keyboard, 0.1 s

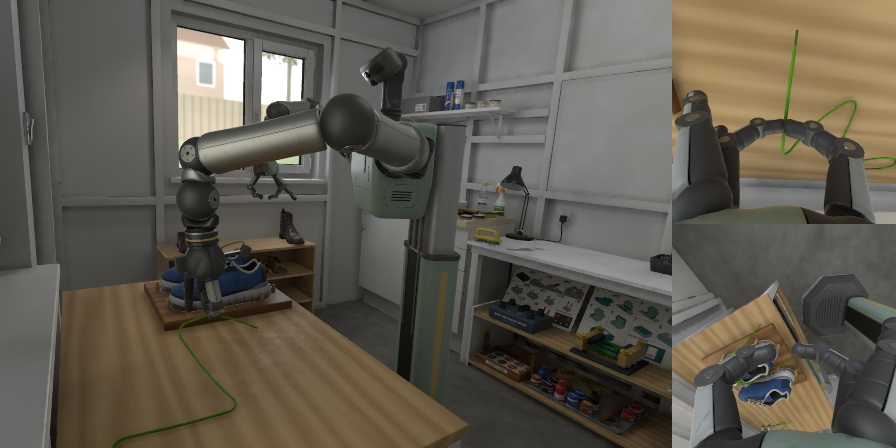R -246 168 1434, 0 100 -1, 98 0 17, 16, tips 0 -18 129, 23 102 129, 0 16 131, -23 103 129. L -232 325 748, 8 100 4, 55 -1 -83, 0, tips 0 9 130, 23 -89 140, 0 -5 132, -23 -77 145. Base. Camera 1216, 1 17 99, 100 -5 0

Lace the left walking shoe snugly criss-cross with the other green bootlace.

R> x1 L> a4 r1 w3 e1 B 2 -3 0.7
